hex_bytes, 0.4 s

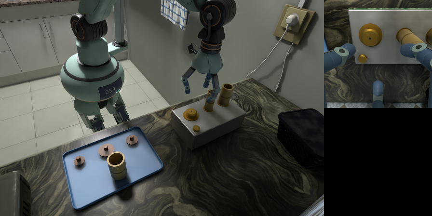R 147 396 537, -1 100 0, 100 1 -1, 73, tips 0 -44 147, 38 22 147, -39 23 146. Camera 1453, 2 67 75, 100 -3 0

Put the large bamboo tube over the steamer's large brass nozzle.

5534578A18008008007AA800800800800800800800800800
